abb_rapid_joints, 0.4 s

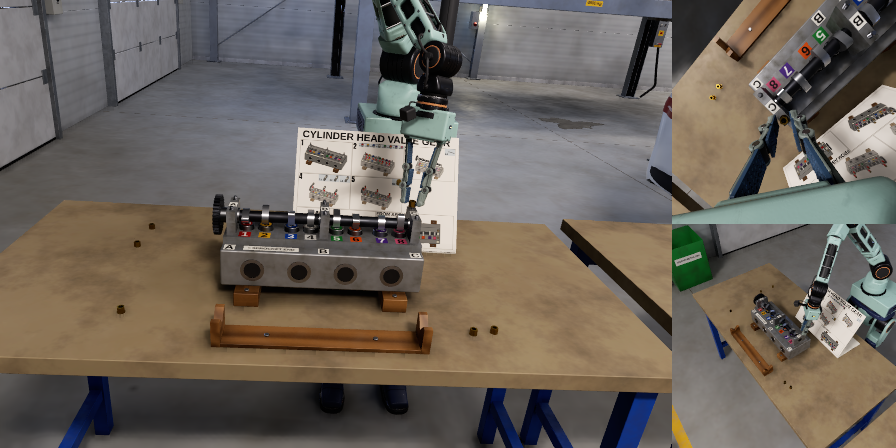R joints 40 38 49 112 -52 44 -110, 527 -38 1006, 16 -10 -98, -51 -86 0, 22. Torso joints 447. Base. Camera 1587 -289 1387, -92 8 -39, 5 100 7
MoveAbsJ [39.8,37.6,49.0,111.6,-51.9,43.9,-109.7], vmax, fine, tool0;
g_MoveTo 22.4;
Set_torso [446.6];
Set_base [0.0,0.0,0.0];

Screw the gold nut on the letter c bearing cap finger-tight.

MoveAbsJ [42.1,45.3,52.5,100.7,-42.4,56.2,-121.8], vmax, fine, tool0;
g_MoveTo 7.4;
Set_base [0.0,-0.2,0.0];
